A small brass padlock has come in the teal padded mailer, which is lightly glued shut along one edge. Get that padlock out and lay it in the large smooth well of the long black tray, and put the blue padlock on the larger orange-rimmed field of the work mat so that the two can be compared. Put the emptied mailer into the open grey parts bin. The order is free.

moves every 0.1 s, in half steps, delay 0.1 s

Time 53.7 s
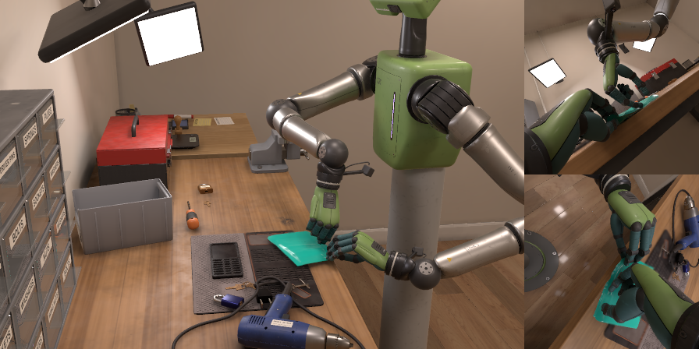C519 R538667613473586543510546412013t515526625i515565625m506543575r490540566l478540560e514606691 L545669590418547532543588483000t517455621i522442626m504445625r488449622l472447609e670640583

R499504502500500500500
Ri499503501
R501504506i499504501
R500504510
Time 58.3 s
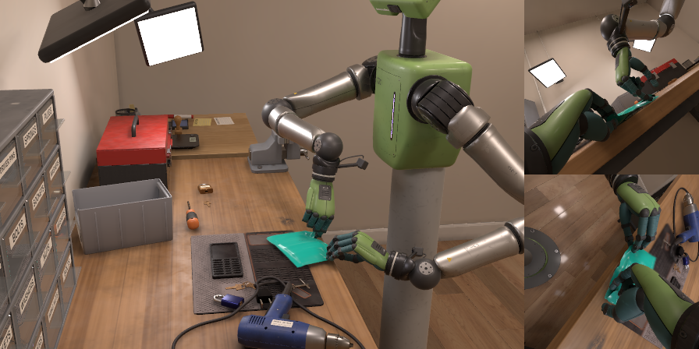C519 R536665622473587541510545411018t515526625i514575626m506543575r490540566l478540560e511608700 L545669590418547532543588482000t517454621i520441626m504445624r488449622l472447609e670640583

R507488469i501493499
R506490467i501492499
R503492468i501494499
R496496475
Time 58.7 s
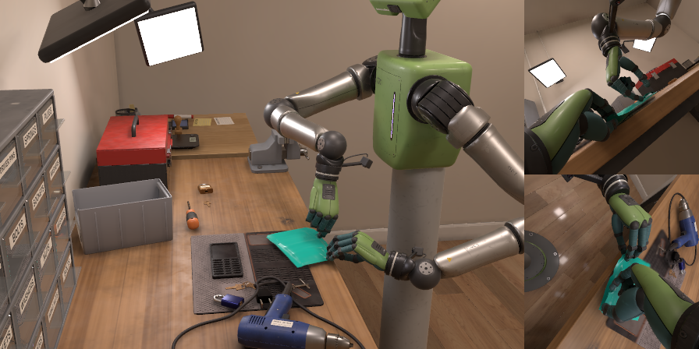C519 R538663615474587541510545411015t515526625i515570626m506543575r490540566l478540560e513606693 L545669590418547532543588483000t517454621i520441626m504445624r488449622l472447609e670640583

R491500482
R492500490
hold
R500500500
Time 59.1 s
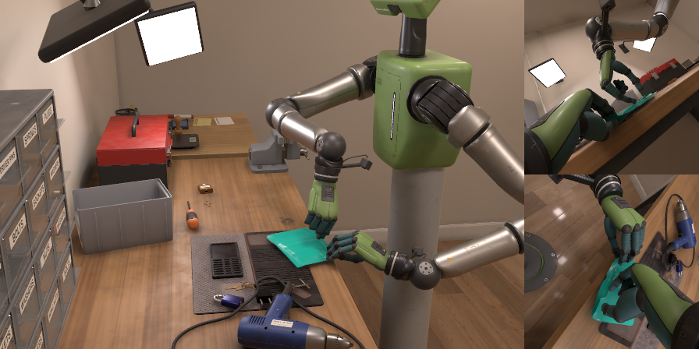C519 R536662612474587541510545411015t515526625i515568625m506543575r490540566l478540560e514606691 L545669590418547532543588483000t517454621i520441626m504445624r488449622l472447609e670640583

hold
hold
R494506501
R490512500e502512504
R490516500
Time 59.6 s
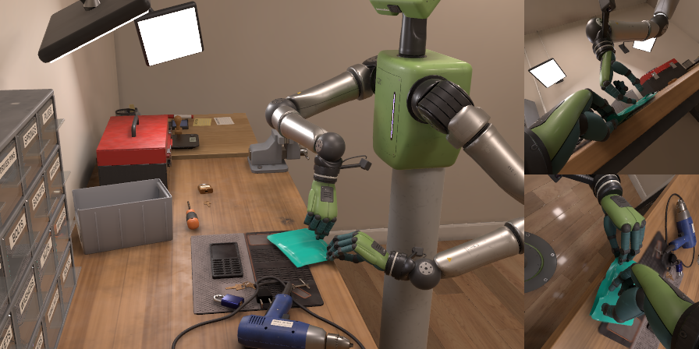C519 R535663612474587541510545411015t515526625i515568625m506543575r490540566l478540560e514606692 L545669590418547532543588483000t517454621i520441626m504445624r488449622l472447609e670640583

R494514501
R497514500
R499514502
R499510504
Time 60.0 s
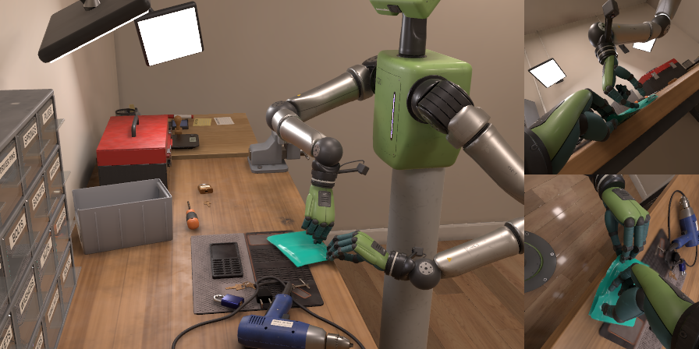C519 R534666612474587541510545411014t515526625i515567625m506543575r490540566l478540560e514608692 L545669590418547532543588482000t517454621i520441626m504445624r488449622l472447609e670640583

R497508508
R496508509
R495506511
R492506514i499501501
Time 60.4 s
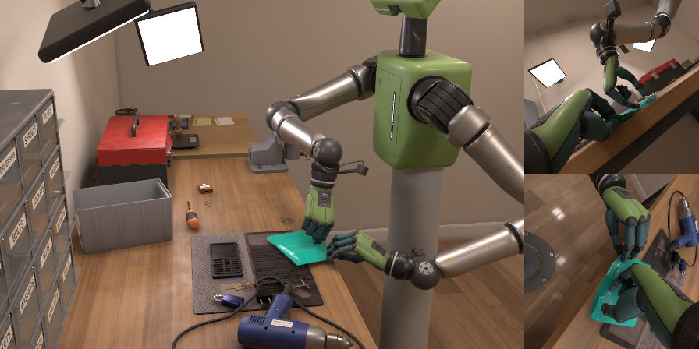C519 R534667612474588540511544411014t515526625i515567625m506543575r490540566l478540560e514608693 L545669590418547532543588482000t517454621i520441626m504445624r487449622l472447609e670640583

R492508514
hold
hold
hold
R495508511
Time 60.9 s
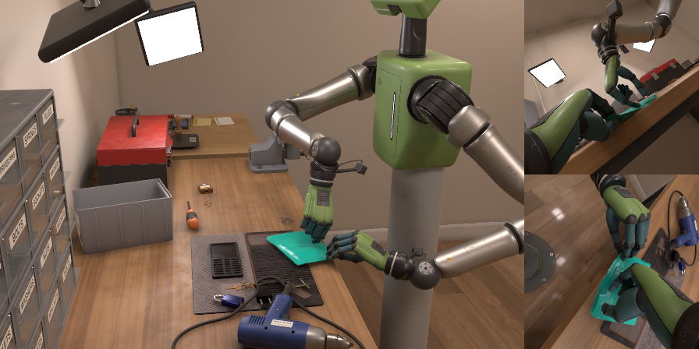C519 R534667614474588540511543411014t515526625i515568626m506543575r490540566l478540560e513608695 L545669590418547532543588482000t517454621i520441626m504445624r487449622l472447609e670640583

R492508514
R491508516i500499500
R492508514
R494508513
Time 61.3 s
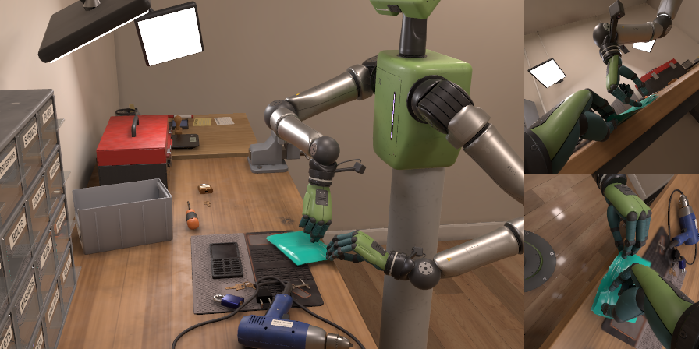C519 R533666615474588540511543411015t515526625i514568626m506543575r490540566l478540560e513608696 L545669590418547532543588482000t517454621i520441626m504445624r487449622l472447609e670640583

R494508515i501499500
R493510517i501498500
R493510517i501497499
R492510514i501495499
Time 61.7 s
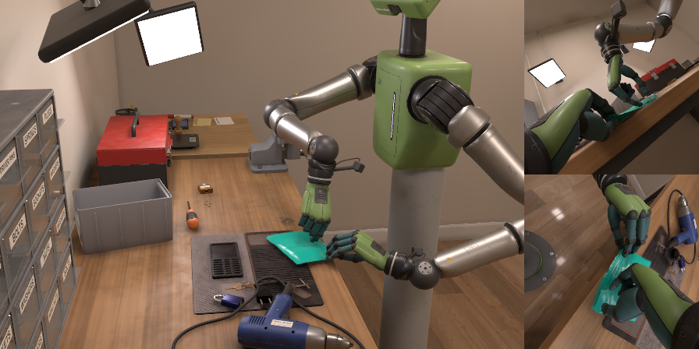C519 R533666617474588539511543410016t515526625i515571626m506543575r490540566l478540560e512608698 L545669590418547533543588482000t517454621i520441626m504445624r487449622l472447609e670640583

hold
Ri501493499
Ri501492499
hold
R494512513i501491499
R491512516i501491499
R490512518i501490499
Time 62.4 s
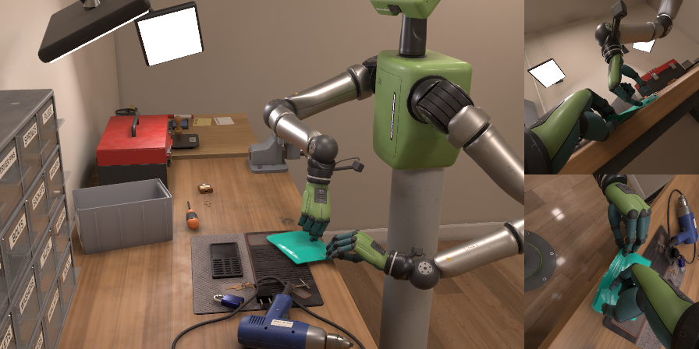C519 R532666617474588539511543410016t515526625i515571626m506543575r490540566l478540560e512608698 L545670590418547533543588482000t517454621i520441626m504445625r487449622l472447609e670640583

R493512517
R493512517i502490498
R490512518i502489498
Ri502488498
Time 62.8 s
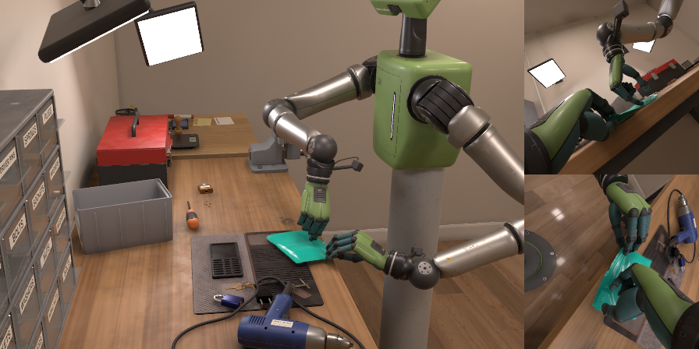C519 R532666618474589538511542410016t515526625i515570626m506543575r490540566l478540560e511608700 L545670591418547533543588482000t517454621i520441626m504444625r487449622l472447609e669640583

R492512514i502488498 L503500492
Ri502487497
Ri502486497
hold
R491512516i501486497
R490512518
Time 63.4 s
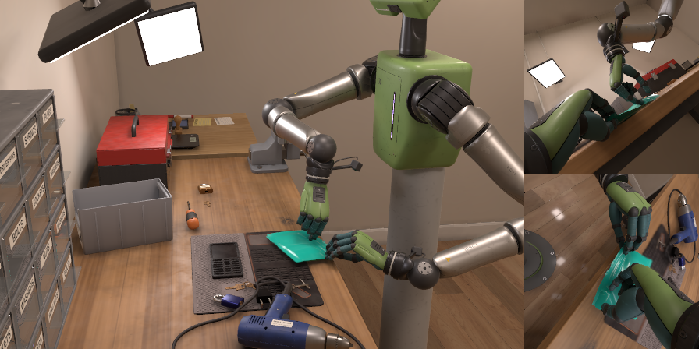C519 R532666619474589538511542410015t515526625i515570626m506543575r490540566l478540560e511608700 L545670591418547533543588482000t517454621i520441626m504444625r487449622l472447609e669640583

R489512519i502485497
R488514521
R491512520i502488497
R494508515i501493498
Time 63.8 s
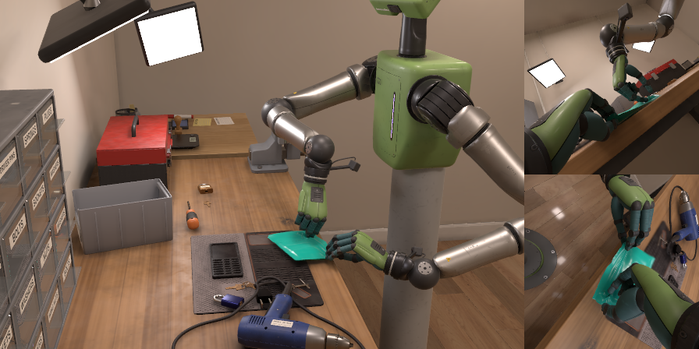C519 R530667621474588540511543411010t515526625i516559624m506543575r490540566l478540560e511608702 L545669590418547533543588482000t517454621i520441626m504444625r487449622l472447609e670640583

Ri500497499
Ri500499500
Ri500501500
Ri500502501
Ri500503501
R496510509i500504501
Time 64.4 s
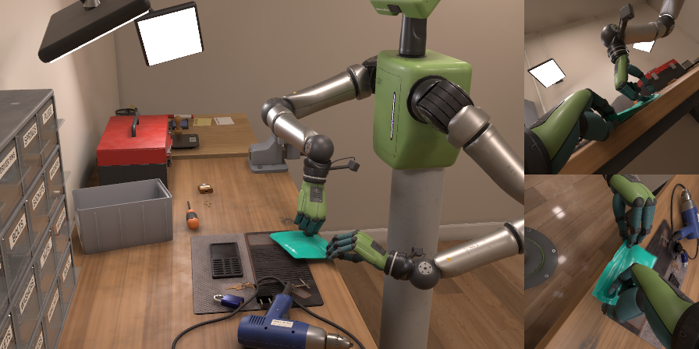C519 R530667622474588540511544411011t515526625i516560624m506543575r490540566l478540560e511608703 L545670590418547533543588482000t517454621i520441626m504444625r487449622l472447609e670640583

R495512511i499505501
R494514513i499506502
R493514517i499507502
R491514520i499508502
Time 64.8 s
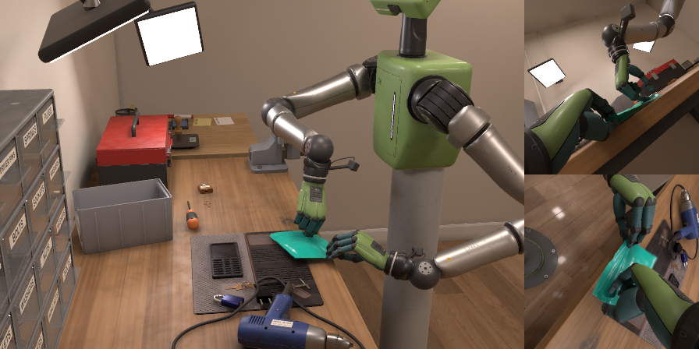C519 R530667622474588539511543410011t515526625i516562624m506543575r490540566l478540560e510608703 L545669590418547533543588482000t517454621i520441626m504444625r487449622l472447609e670640583

R488516521i499508502
R487518522i499508502
R488518521e500512517
R489518519i500507502
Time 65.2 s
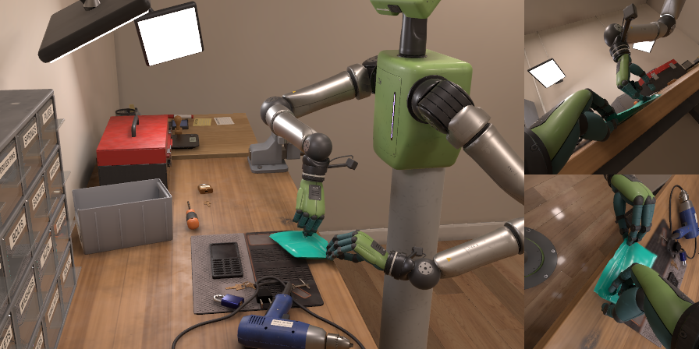C519 R529667624474589538511542410013t515526625i515566625m506543575r490540566l478540560e510608706 L545669590418547533543588482000t517454621i520441626m504444625r487449622l472447609e670640583

Ri500507502
R490522515506502502500
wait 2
R494514508
R496506502
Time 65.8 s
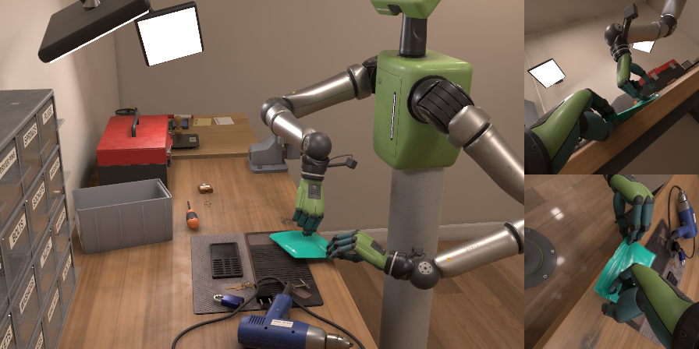C519 R529667624474589538511542410014t515526625i515567625m506543575r490540566l478540560e510608706 L545669591418547533543588482000t517454621i520441626m504444625r487449622l472447609e669640583

R499500494
R504492488i499505501
R507484480
R506478470i499501500
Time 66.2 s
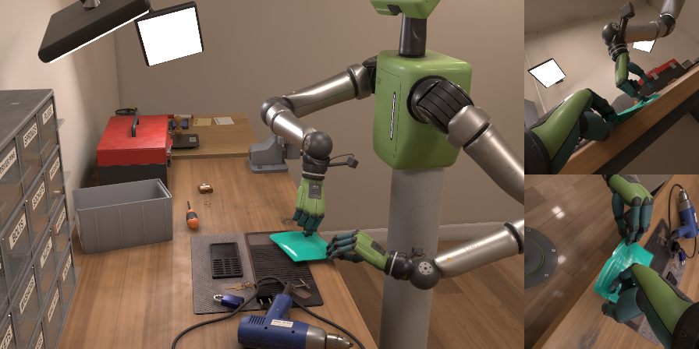C519 R530665623474588540510544411016t515526625i515571626m506543575r490540566l478540560e510607704 L545670590418547532543588482000t517454621i520441626m504444625r488449622l472447609e670640583

R504480463
R504488459i500498500
R503494458i500496499
R501498460
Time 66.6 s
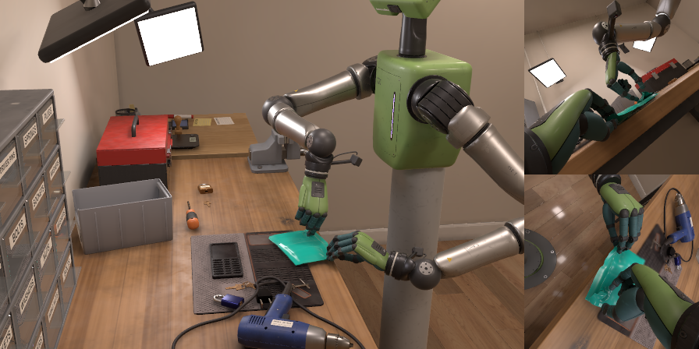C519 R531662614474587541510545411016t515526625i515571627m506543575r490540566l478540560e512605694 L545670590418547532543588483000t517454621i520441626m504444625r488450622l472447609e670640583

R501498474i500497499
Li500520492
R500500500
hold
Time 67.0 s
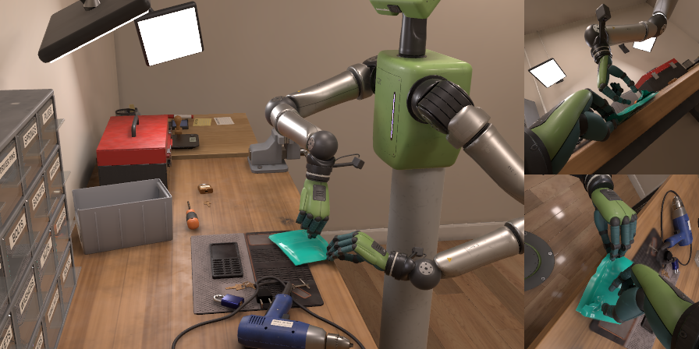C519 R531661610474587541510545411014t515526625i515568626m506543575r490540566l478540560e513604691 L545670590418547532543588483000t518454621i522441626m504444625r488450622l472447609e670640583

hold
R500500500
hold
hold
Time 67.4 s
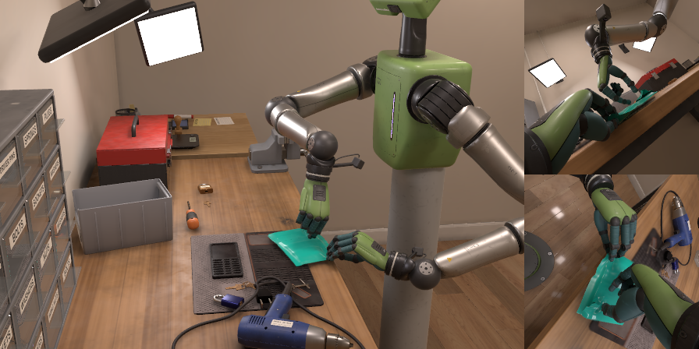C519 R531661610474587541510544411014t515526625i515568625m506543575r490540566l478540560e513604691 L545670590418547532543588483000t519454621i523442626m504445624r488449622l472447609e670640583

R503508507
R505516513502502501500
R506518516502504504500
R506516516e501514508
R503512517
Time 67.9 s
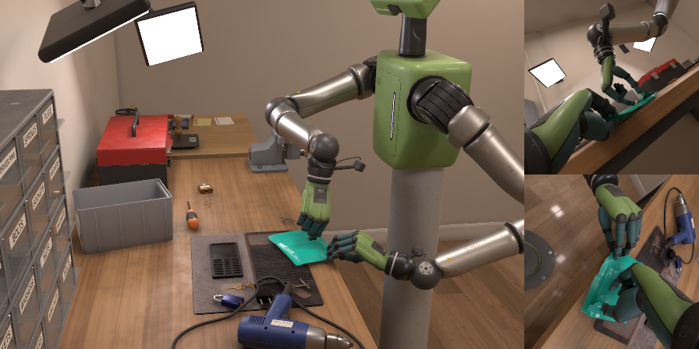C519 R532664612473587542508545411014t515526625i515568625m506543575r490540566l478540560e513605692 L545670590418547532543588483000t519454621i523442626m504445624r488449622l472447609e670640583

R500506517
R500502517
R500502517
R498502513
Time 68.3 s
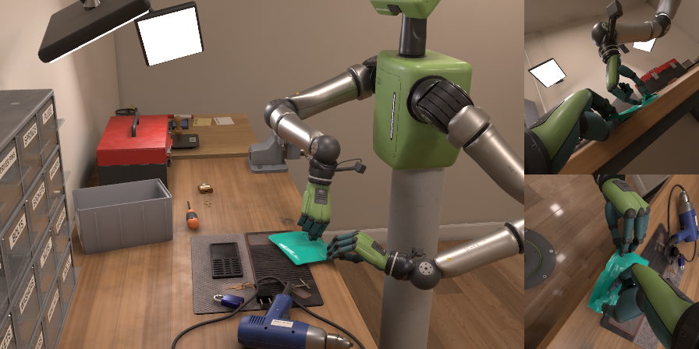C519 R532665616473587542508545411014t515526625i515568625m506543575r490540566l478540560e513607695 L545670590418547532543588483000t519454621i523442626m504445624r488449622l472447609e670640583

R499500504
hold
hold
R499502504490500498500
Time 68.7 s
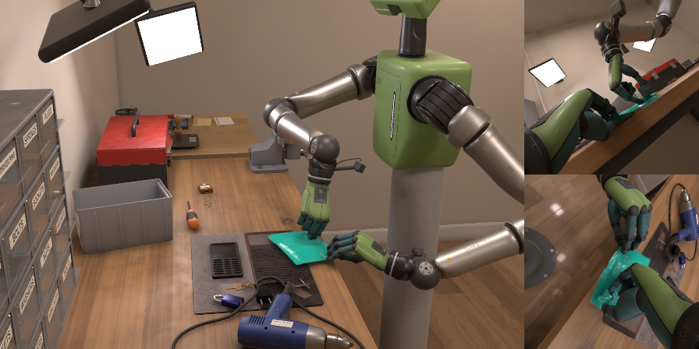C519 R532666617473587542508545411014t515526625i515567625m506543575r490540566l478540560e512607697 L545670590418547532543588483000t519454621i523442626m504445624r488449622l472447609e670640583

R498502506478500497500t500504500i500497500
R497504508472498495500t500506500i500495500
R499504504473498496500i500495500
R500506503481498496500t500506500i500494500
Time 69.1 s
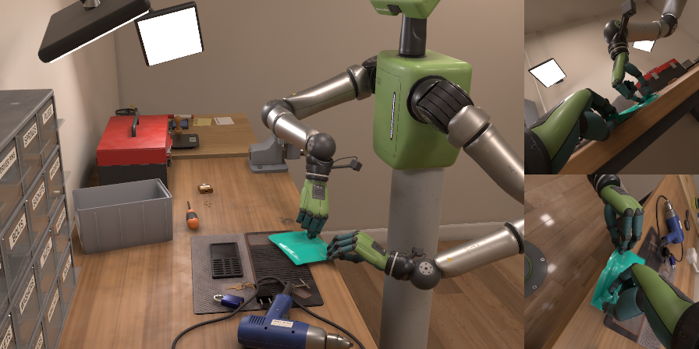C519 R532666618475593527510531405009t515530625i515564626m506543575r490540566l478540560e511610705 L545670590418547532543588483000t519454621i523442626m504445624r488449622l472447609e670640583

R500504500490498498500t501506500i501494500e496500519
R500504497t500506500i501494500e493486503
R501504496t500506500i501494500e495482494
R501502496t500506500i501494500e497490493
